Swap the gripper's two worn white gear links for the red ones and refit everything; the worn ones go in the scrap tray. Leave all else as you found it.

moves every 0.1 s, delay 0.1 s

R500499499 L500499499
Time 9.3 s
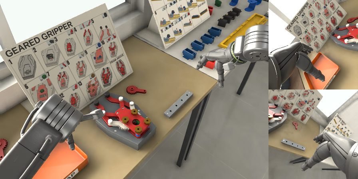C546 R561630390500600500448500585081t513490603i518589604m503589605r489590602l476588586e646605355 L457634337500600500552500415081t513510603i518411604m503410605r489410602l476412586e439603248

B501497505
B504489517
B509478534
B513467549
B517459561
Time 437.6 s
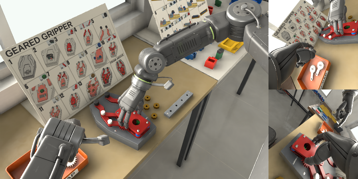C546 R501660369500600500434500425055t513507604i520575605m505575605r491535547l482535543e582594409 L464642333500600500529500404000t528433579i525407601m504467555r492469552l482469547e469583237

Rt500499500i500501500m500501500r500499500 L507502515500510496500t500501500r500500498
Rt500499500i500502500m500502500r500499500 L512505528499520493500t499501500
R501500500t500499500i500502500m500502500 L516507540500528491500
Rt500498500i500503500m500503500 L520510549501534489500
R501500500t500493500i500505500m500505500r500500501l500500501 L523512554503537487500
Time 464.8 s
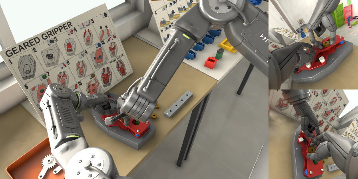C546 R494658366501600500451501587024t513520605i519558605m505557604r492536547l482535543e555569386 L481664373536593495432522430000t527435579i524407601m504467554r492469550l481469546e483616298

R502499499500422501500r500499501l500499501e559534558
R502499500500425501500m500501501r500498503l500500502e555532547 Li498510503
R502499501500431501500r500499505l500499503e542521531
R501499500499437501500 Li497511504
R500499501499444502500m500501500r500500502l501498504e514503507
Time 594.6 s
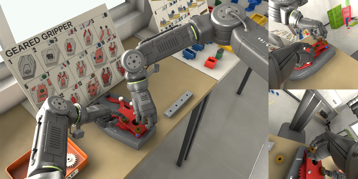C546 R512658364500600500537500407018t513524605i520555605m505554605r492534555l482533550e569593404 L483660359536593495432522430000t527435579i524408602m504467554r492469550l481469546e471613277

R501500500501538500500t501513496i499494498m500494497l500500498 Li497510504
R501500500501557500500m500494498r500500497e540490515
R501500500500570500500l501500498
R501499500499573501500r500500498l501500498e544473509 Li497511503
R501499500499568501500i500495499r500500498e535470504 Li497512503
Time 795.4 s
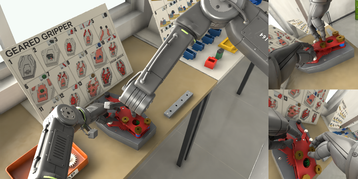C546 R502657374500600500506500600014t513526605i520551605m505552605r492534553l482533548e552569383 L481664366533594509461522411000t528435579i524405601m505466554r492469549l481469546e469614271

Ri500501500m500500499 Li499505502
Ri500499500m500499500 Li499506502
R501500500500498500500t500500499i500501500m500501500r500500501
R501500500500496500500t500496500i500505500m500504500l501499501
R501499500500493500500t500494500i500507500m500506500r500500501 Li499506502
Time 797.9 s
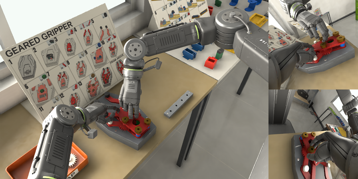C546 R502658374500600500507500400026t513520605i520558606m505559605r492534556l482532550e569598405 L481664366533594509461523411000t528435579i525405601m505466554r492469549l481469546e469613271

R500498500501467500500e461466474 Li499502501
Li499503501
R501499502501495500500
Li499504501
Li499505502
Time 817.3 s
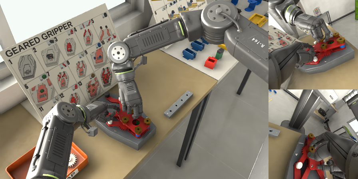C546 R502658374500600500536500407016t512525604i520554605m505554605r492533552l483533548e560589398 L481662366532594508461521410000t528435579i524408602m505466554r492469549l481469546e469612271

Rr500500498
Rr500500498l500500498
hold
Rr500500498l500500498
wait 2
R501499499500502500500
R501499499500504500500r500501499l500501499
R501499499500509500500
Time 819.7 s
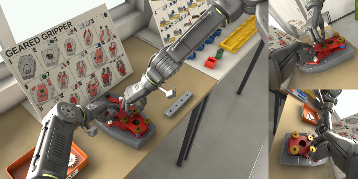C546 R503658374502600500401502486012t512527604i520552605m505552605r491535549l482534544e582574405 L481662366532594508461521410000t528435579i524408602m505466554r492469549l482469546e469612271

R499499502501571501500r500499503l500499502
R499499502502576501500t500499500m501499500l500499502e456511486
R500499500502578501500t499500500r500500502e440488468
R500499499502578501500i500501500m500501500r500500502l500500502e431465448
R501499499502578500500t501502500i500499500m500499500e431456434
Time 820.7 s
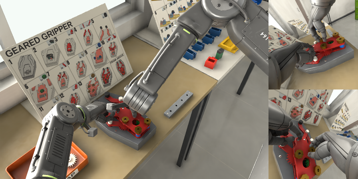C546 R502658374500600500504500600013t512526605i520552606m505552606r492534554l482533549e552568382 L481662366532594508461521411000t528435579i524408602m505466554r492469549l481469546e469612271

R502499499500501500500t501502499
Rt501503499i500498499
hold
Ri500498500
hold
R501500500t501502500
Rt500501500i500499499m500499500 L501501499
Rt500501500i500500499m500500499 L501503500
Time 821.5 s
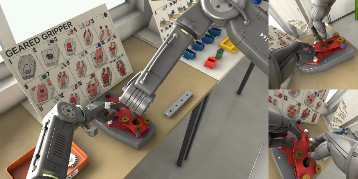C546 R502658374500600500505500600015t512524605i521553606m505552606r492534554l482533549e552568382 L481662366532594508461521411000t528435579i524408602m505466554r492469549l482469546e469612271

R501500500500499500500t500500499i500501499m500501499 L501505500
R501499500500497500500t500499500i499502500m500502500 L501505500
R501499500500493500500t500497500i499503500m500504500
R500499500500486500500t501495500i500505500m500506500r500500501
R500498500500468500500t501496500i500504500l500500501e515491510
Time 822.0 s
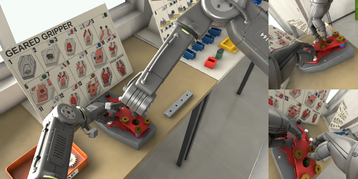C546 R502658374500600500501500600020t511523605i520556605m505555605r492534554l482533549e553567382 L481664366533594509461522411000t528435579i525406601m505466554r492469549l481469546e469613271

R501498500500448500500i500502500
R502498499499432500500r500500501e546507543
R502498498499425500500e562533562
R502498499499423500500e572551567
R502498502500423501500e571551555 Li500503501
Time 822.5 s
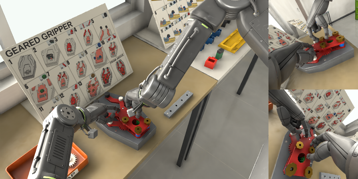C546 R502657373502600499431502572027t512519605i520559605m505559605r492534555l482533550e570572399 L481664366533594509461522411000t528435579i524405601m505466554r492469549l481469546e469614271

R502499503500426502500t500501500m500499500e561540538
R502499502500430502500 L501501499
R501499501499436502500l501499500e523503508 Li499504501
R498498501499442502500e512511506
R497497501498447503500e508534509
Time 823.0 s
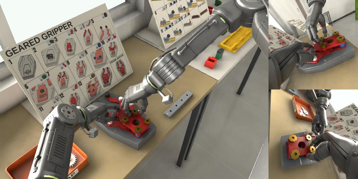C546 R503658374503600502402504482026t512520605i520559605m505559605r492534555l482533550e585581408 L481664366533594509461522411000t528435579i525405601m505466554r492469549l481469546e469613271

R498498501498446502500e503551510
R500499501498439501500 Li499503502
R501500500498431500500 Li499503502
R500500499498425500500 Li499504502
R500500498497426500500e449518483
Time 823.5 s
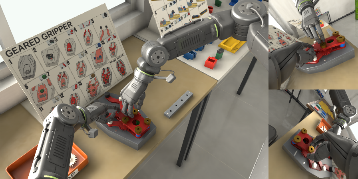C546 R502657375501600503456503410025t512520605i520559605m505558605r492534555l482532550e581599409 L481664366533594509461522411000t528435579i524405601m505466554r492469549l482469546e469613271

R500500497497432500500m500501500e445498477 Le501500501
R500501496498439500500e442472470 Li499505502
R500500498500453500500e450461469
R500499500501471500500
Li499505502
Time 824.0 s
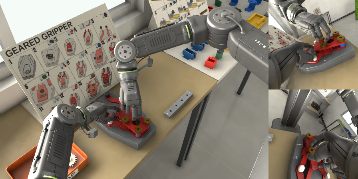C546 R502658373500600500532500405026t513520605i520558605m505558605r492534555l482532550e562591400 L481664366533594509461522411000t528435579i524406601m505466554r492469549l481469546e469613271

R501499502
hold
hold
Li500504501
Rt500505500i500497500m500497500
Rt500507500i500495500m500495500
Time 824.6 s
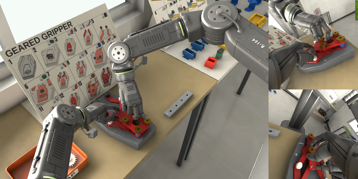C546 R502658374500600501535500407024t512521605i520558605m505558605r492534556l482532550e561590399 L481663366533594509461522411000t528435579i524407602m505466554r492469549l481469546e469614271

R501500500i500495500m500495500
Rt500506499i500495500m500495500 Li499500500
Rt501509498i499496499m500497499 Li499500500
Rt502519494i499492497m500493497r500500498l501501499
Rt501505499i499497499m500498499r499500500l501500500
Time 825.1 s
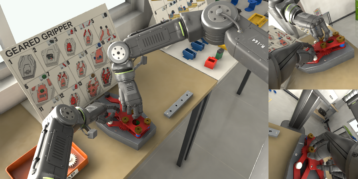C546 R502657374500600501535501407014t512526605i520553605m505553605r492534555l482533550e560590399 L481663366533594509461523411000t528435579i525407601m505466554r492469549l481469546e469614271

Rt501511497i499494499m500495499r500500499l500500499
Rt503519493i498491497m500492497r500500498l500500498 Li500501501
Rt504523490i498489496m500490495l501500498 Li500501501
Ri498489496m500492496r500500498l501501498
Rt505521491m500493497r500500498l501501498 Li499504502
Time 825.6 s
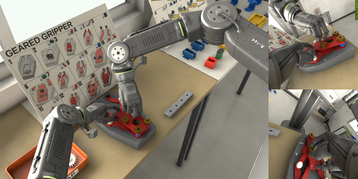C546 R502658374500600501535500406006t510530603i521550605m505548603r492534553l482533547e560590399 L481664366533594509461522411000t528435579i525404601m505466554r492469549l481469546e469614271

Rr500500498
Rr500500498l500500498
R502500499i497491497r500500498l500500498 Li499504501
Rt506519493r500500498
R502500499500501500500t506515495i498492498m500495498r500500498l500501498 Li499504501
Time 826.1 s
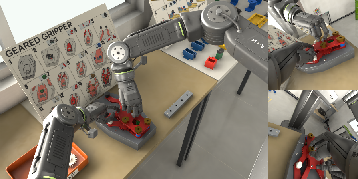C546 R502658374500600501535501406007t508530603i521550605m505548604r492534550l482534544e560590399 L481664366533594509461522411000t528435579i525405601m505466554r492469549l481469546e469613271

R502500499500502500500t505514496i498492498m500496499r500501498e499498499 Li499504502
R502500499500506500500t505511497i498494498m500498499 Li499503501
R502500500500511500500t505509498i499496499m500499500 Li499503502
R502500500500525500500t505507498i499498499r499501499 Li499504502
R502500500500545500500t505506499m500500501r499501500l500500501e536507522 Li499505502
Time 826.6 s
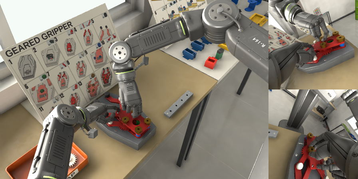C546 R502658374501600501520501402009t509528604i521551605m505549604r492535547l482535543e563589400 L481664366533594509461522411000t528435579i524406601m505466554r492469549l481469546e469613271

R502500500500562501500t504505499i499498499r500500502l500500502e551510528
R501500500500573501500t504505499m500501500l500499502 Li500504502
R501500501500575502500t503505499r500499503l500499502 Li500505502
R501500500499573502500t502507498m500498499l501499502 Li500502501
R500501499499566502500t502514496i498492498m500494498 Li499500500
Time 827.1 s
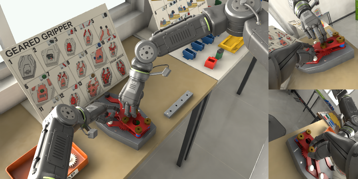C546 R502658374501600503437503422017t511524605i521554606m505553605r492534551l481533546e581586408 L481663366533594510461523411000t528435579i524408602m505466554r492469550l481469546e469613271

R501501499498553502500t503523492i497488496m500490496l501500500 Li499500500
R501501500498541502500t502505499i499497499m501498500r500499504l501500504e484445473
R502500499498532501500t503509497i499497499m500499499l501500503e488465480 Li500501500
R502500498499528500500t503516495i498493498m500496498r500500501l501500500e499492496
R502500497499527500500t504524490i497489496m500491495r500500497e509517511
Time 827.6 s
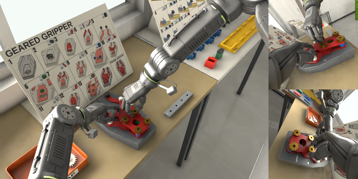C546 R502658374501600501404501471008t510529604i520550605m505549604r492533554l482533549e579568401 L481664366533594509461522411000t528435579i525405601m505466554r492469549l481469546e469614271

R501500497500537500500m500492496e515543523
R500500499501553501500l500500498
R500499499501567502500t509519492r500500498
R499499500502575502500t509517493r500500498l500500498e464519493
R499499499501577502500t509518493r500500498l500501498e447500477
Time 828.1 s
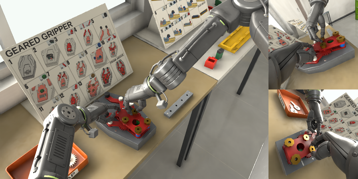C546 R503658374502600499414502551003t506533602i520550605m505548603r492533550l482533545e578581406 L481664366533594509461522411000t528435579i524405601m505466554r492469549l481469546e469614271

R499499499501577501500t508517494i498491497m500494498r500501498e435475458
R499500498502577501500t509516494i498490497m500494498l500501498e430459440
R499499499503577500500t509513496i498491498m500495499e435461433
R499499500503563500500t508508498i498493498m500497500r500501499l500501499e451474444
R499499500502540500500t508506499i498494498m500499500
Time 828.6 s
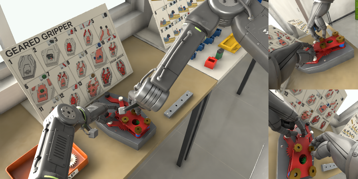C546 R503658374501600500495500600005t506532603i522551606m504548604r492535548l481535543e555569386 L481663366533594509461522411000t528435579i524406601m505466554r492469550l481469546e469614271

R499499500501519501500t508504500i498496499
Rt507504499i497493498m501499500r499501500l501500501
Rt505504499r499500501l501499502
Rt505502500i499496499r500500502
Rt505503500i499496499m501500500r500499503l501499502
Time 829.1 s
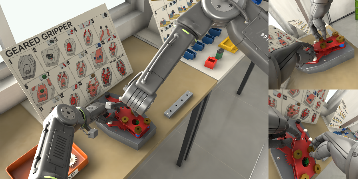C546 R503658374500600500505500600008t508529604i520551606m505548605r492535549l482534545e552568382 L481664366533594509461522411000t528435579i525406601m505466554r492469549l481469546e469614271

Rt504503500i500497500r500500502 Li499502501
Rt500502500i500499500r499500500
Rt499500500i500501500m499501500r500500499
Rt500499499i499502499m499502500 Li499503502
Rt501498499i499503499m500503500
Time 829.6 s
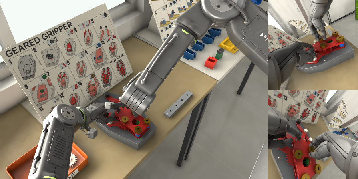C546 R502658374500600500505500600012t508527605i520553606m505551605r492535550l482534546e552568382 L481664366533594509461522411000t528435579i525405601m505466554r492469549l481469546e469613271

Rt501497500i500504500m500504500r500500501
Rt502494500i500506500m500507500r500500502l500500501 Li500501500
Rt503495500i500504500m500506500r500499504l500499503 Li500503501
Rt503496500r500500502l500500501 Li500501500
R501500500r500500503l500500502 Li500502501
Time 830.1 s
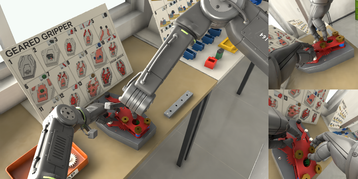C546 R502658374500600500505500600026t512520604i520559605m505559605r492534553l482533548e552568382 L481664366533594509461522411000t528435579i525405601m505466554r492469549l481469546e469613271

Rr500500502l500500502 Li499502501
Li499503501
Li499503501
Rt501500500
Li499503501
hold
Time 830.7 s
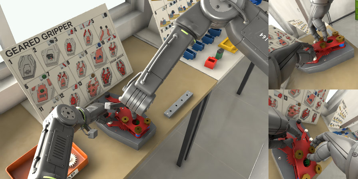C546 R502658374500600500505500600027t513520604i520559605m505559605r492534555l482533550e552568382 L481664366533594509461522411000t528435579i524406601m505466554r492469549l481469546e469613271

hold
hold
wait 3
R501500501
hold
hold
